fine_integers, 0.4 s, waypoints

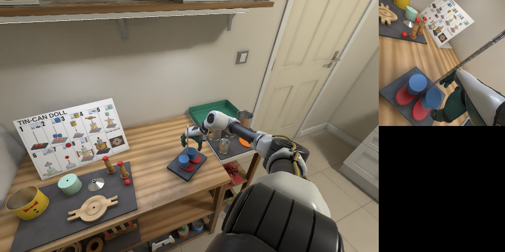R 410 -545 880, 0 1 -100, 97 23 0, 64, tips 15 7 124, 24 86 125, 6 86 125, -10 41 65, -21 39 58. Base. Head -51 39. Camera 50 -73 1510, 48 -60 -64, -78 -63 1
41028,-54510,88018,-19478,-24602,-113,6420,1509,717,12433,2382,8630,12532,572,8644,12478,-988,4071,6530,-2129,3926,5758,0,0,0,-8899,6823

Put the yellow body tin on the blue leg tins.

41001,-54555,88235,-19461,-24593,-119,6932,1509,217,12433,2382,9330,12432,672,8943,12478,-989,3971,6668,-2139,3927,5889,2,2,1,-8892,6823
